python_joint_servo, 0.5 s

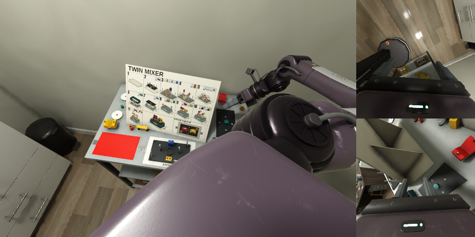R joints 103 130 -115 95 -65 32 70, 245 -534 139, 51 46 -73, -5 -83 -55, 42. L joints 109 78 -113 131 -84 0 53, 338 300 193, 0 1 -100, 100 0 0, 110. Torso joints 837. Base. Head -46 56. Camera 102 -53 687, 39 -41 -83, -72 -69 0
right.servo_j([1.801, 2.272, -2.012, 1.653, -1.131, 0.563, 1.214])
right.gripper.move(0.042)
left.servo_j([1.905, 1.353, -1.978, 2.295, -1.467, -0.004, 0.926])
left.gripper.move(0.110)
torso.move(0.837)
base.move(0.000, 0.000, 0.000)
head.move(-0.807, 0.969)

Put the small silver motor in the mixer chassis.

right.servo_j([1.838, 2.159, -2.017, 1.624, -1.094, 0.260, 1.529])
left.servo_j([1.903, 1.353, -1.979, 2.295, -1.465, -0.006, 0.926])
head.move(-0.804, 0.969)
